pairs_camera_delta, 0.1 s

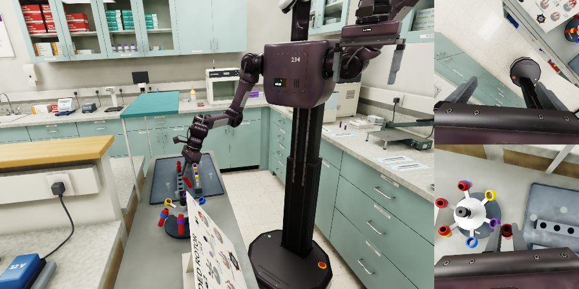R -147 133 1066, -33 93 18, -44 -32 84, 19. L 356 -164 580, 5 93 36, -72 -22 66, 110. Base. Camera 684, -5 -93 -36

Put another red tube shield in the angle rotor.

R: position x=+15 y=+13 z=-49 rotation rx=+1.6 ry=+0.0 rz=-4.1 grip=-9 | L: position x=+0 y=+0 z=+0 rotation rx=+0.0 ry=+0.0 rz=+0.1 | base forward=+0 left=+0 turn_left=+0.0
